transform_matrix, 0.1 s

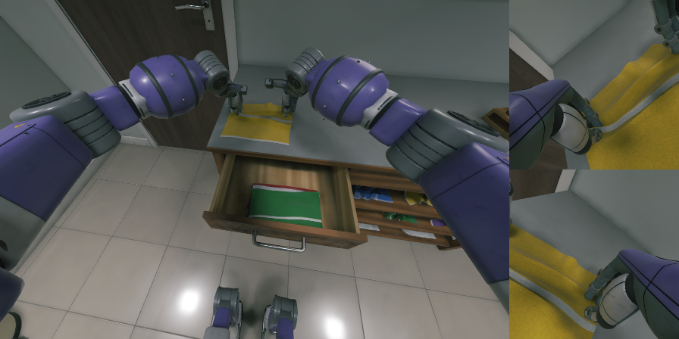R 707 -29 835, 2 0 -100, 100 4 2, 8, tips 14 35 124, 23 58 126, 3 58 126, -13 58 122. L 694 151 819, 1 0 -100, -100 10 -1, 0, tips 16 -46 121, 22 -59 125, 4 -57 124, -13 -54 122. Base. Head 8 56. Camera 177 10 1226, 55 8 -83, 14 -99 0
right matrix: -0.038 0.999 0.017 0.707 0.999 0.038 0.000 -0.029 0.000 0.017 -1.000 0.835; gripper: 0.008; thumb: 0.014 0.035 0.124; index: 0.023 0.058 0.126; middle: 0.003 0.058 0.126; ring: -0.013 0.058 0.122
left matrix: -0.096 -0.995 0.009 0.694 -0.995 0.096 -0.002 0.151 0.001 -0.009 -1.000 0.819; gripper: 0.000; thumb: 0.016 -0.046 0.121; index: 0.022 -0.059 0.125; middle: 0.004 -0.057 0.124; ring: -0.013 -0.054 0.122
base: 0.000 0.000 0.000
head: 0.140 0.978

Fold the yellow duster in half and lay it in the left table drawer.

right matrix: -0.040 0.999 0.017 0.700 0.999 0.040 0.001 -0.028 0.000 0.017 -1.000 0.837; gripper: 0.034; thumb: 0.015 0.020 0.125; index: 0.022 0.073 0.126; middle: 0.004 0.071 0.126; ring: -0.013 0.073 0.122
left matrix: -0.096 -0.995 0.009 0.694 -0.995 0.096 -0.003 0.150 0.002 -0.009 -1.000 0.824; thumb: 0.019 -0.067 0.110; index: 0.020 -0.041 0.118; middle: 0.005 -0.051 0.121
head: 0.139 0.976
